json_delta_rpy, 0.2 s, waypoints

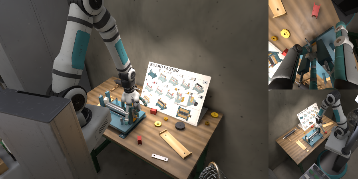R 390 -107 119, 0 -2 -100, 30 95 -2, 24, tips 0 -20 147, 95 -30 143, 12 16 146, -11 16 147, -89 -29 145. Base. Camera -377 -472 841, 76 34 -56, 35 -93 -9

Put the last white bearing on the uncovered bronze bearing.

{"arm": {"position": {"x": 18.7, "y": 7.0, "z": 70.0}, "rotation": {"roll": 0.2, "pitch": -0.2, "yaw": -0.1}, "grip": 0.30, "thumb": {"thumb_x": 0.0, "thumb_y": -12.4, "thumb_z": -0.5}, "index": {"index_x": 11.9, "index_y": -4.2, "index_z": -8.5}, "middle": {"middle_x": 7.9, "middle_y": 10.5, "middle_z": 0.9}, "ring": {"ring_x": -8.5, "ring_y": 9.9, "ring_z": -0.1}, "little": {"little_x": -16.3, "little_y": -5.7, "little_z": -10.6}}, "base": {"forward": -0.2, "left": 0.1, "turn_left": 0.0}}
